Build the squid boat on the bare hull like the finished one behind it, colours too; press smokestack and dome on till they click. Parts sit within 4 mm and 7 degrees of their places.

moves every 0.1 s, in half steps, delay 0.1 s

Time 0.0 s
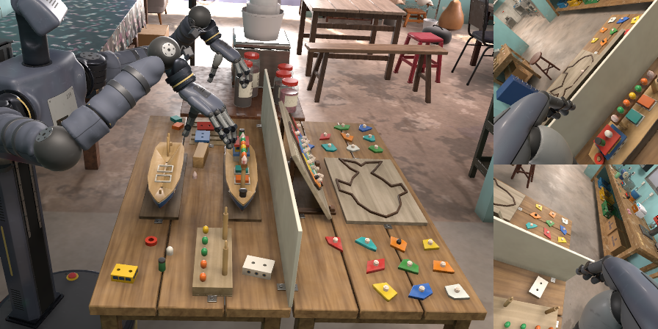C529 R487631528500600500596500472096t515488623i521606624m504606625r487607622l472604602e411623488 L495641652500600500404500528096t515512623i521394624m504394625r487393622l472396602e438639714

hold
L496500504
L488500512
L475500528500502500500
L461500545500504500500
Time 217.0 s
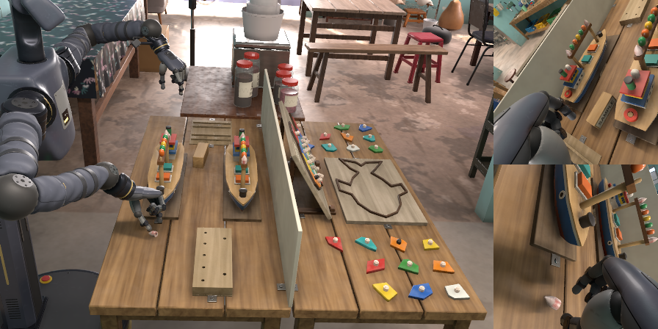C529 R447713552537591479551500586017t515525624i515571626m506543574r490541566l479539560e392642470 L445665692500600500417500556047t515496624i515411625m507457574r490460566l479461559e357634743

hold
R500506500500494500500i500501500
R500514500500488500500t500504499i501496499m500500499
R500524498500488500500t500501500i500499500m500501500
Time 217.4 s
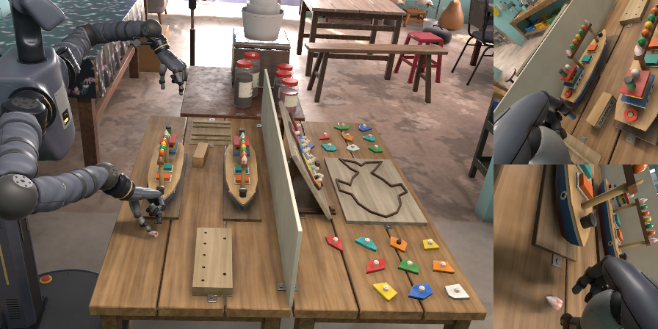C529 R448714552537591479550500587017t515525624i515571626m506543574r490541566l479539560e392642470 L445665692500600500417500556047t515496624i515411625m507457574r490460566l479461559e357634743

R500530498500490500500t500504499i500496499m500500499l500500499
R500528500t501509498i501492498m500500497r500500497l500500497
R500522500500498500500t501514496i502487496
R500512500t501511497m500500497r500500497l501500497
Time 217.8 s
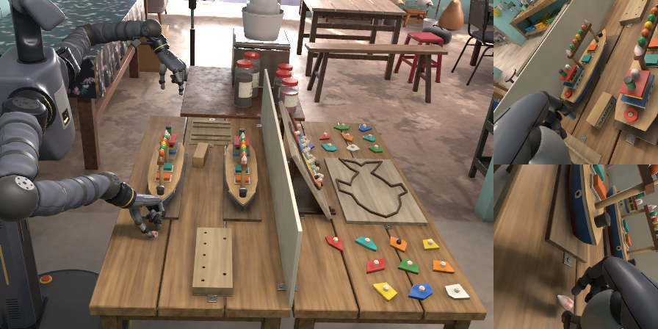C529 R448721552538591482543500590006t516532623i516564624m506543572r490541564l479539558e393644470 L445665692500600500417500556047t515496624i515411625m507457574r490460566l479461559e357634743

Rt499491503i498509503m500500502r500500502l500500502
Rt499488503i498511503r500500502l500500502
R500502500t500494502i499508502m500500503r500500503l500500503
Rt501508498i501493498m500501500r499500500l501500500
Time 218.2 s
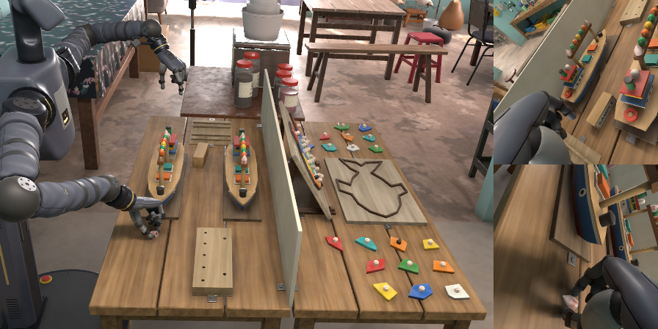C529 R448722552538591482543500590015t515526624i515570626m506543573r490540565l479539558e393644470 L445665692500600500417500556047t515496624i515411625m507457574r490460566l479461559e357634743

R500502500t500506500i500496500m500500501r500500501l500500501
Rt500505500i500497500
R500500500i499499501r500500501
Rt500502500i500497500
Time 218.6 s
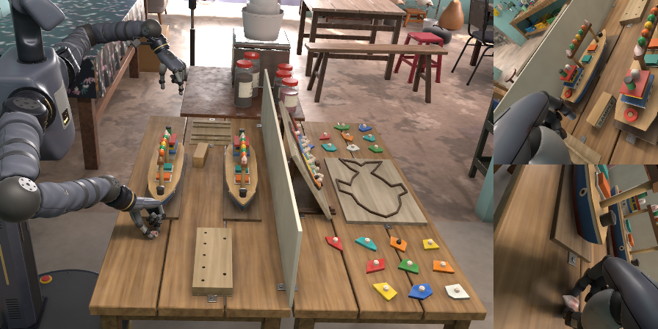C529 R448722552538591482543500590006t515533624i516565625m506543574r490540566l479539559e393644470 L445665692500600500417500556047t515496624i515411625m507457574r490460566l479461559e357634743

Rt500503500i500496500
Rt500503500i501494500
Rt500499500i500498500
Rt501505498i501493498m500500499r500500499l500500499
